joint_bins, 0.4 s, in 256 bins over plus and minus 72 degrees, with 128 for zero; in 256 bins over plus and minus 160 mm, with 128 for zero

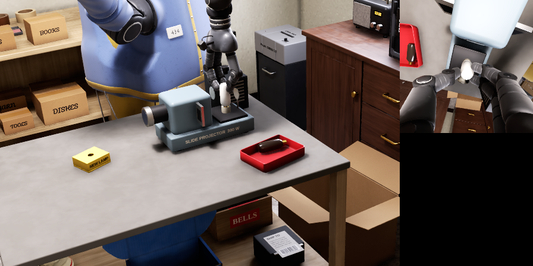R joints -30 135 41 120 -71 33 -16, 631 -336 147, 1 0 -100, -98 19 -1, 19, tips 0 -23 176, 15 19 177, -15 19 178. Torso joints 460. Camera 1771 -1643 824, -63 65 -43, 74 66 -8

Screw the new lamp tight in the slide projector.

126 125 132 128 125 127 200 7 128 128 128 128 128 128 128 128 128 128
